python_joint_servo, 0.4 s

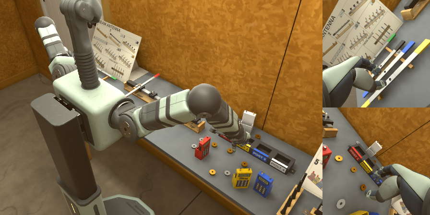R joints 170 46 -36 121 -3 2 -57, 406 -440 139, 1 0 -100, 100 2 1, 33, tips 13 17 104, 20 62 105, 5 62 105, -8 34 55. L joints 152 57 -53 89 -31 -15 -59, 356 600 74, -1 -1 -100, -100 0 1, 21, tips 13 -22 105, 19 -56 105, 5 -56 105, -8 -34 55. Torso joints 780. Base. Camera -376 -762 1031, 55 53 -65, 68 -73 -2
right.servo_j([2.962, 0.800, -0.634, 2.104, -0.057, 0.034, -0.993])
right.gripper.move(0.033)
right.move_thumb(0.013, 0.017, 0.104)
right.move_index(0.020, 0.062, 0.105)
right.move_middle(0.005, 0.062, 0.105)
right.move_ring(-0.008, 0.034, 0.055)
left.servo_j([2.657, 0.998, -0.920, 1.548, -0.544, -0.258, -1.028])
left.gripper.move(0.021)
left.move_thumb(0.013, -0.022, 0.105)
left.move_index(0.019, -0.056, 0.105)
left.move_middle(0.005, -0.056, 0.105)
left.move_ring(-0.008, -0.034, 0.055)
torso.move(0.780)
base.move(0.000, 0.000, 0.000)

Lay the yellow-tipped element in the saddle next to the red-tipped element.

right.move_index(0.020, 0.063, 0.105)
right.move_middle(0.005, 0.063, 0.105)
right.move_ring(-0.008, 0.034, 0.056)
left.servo_j([2.631, 1.023, -0.894, 1.541, -0.539, -0.236, -1.048])
left.move_thumb(0.012, -0.022, 0.105)
left.move_middle(0.005, -0.055, 0.105)
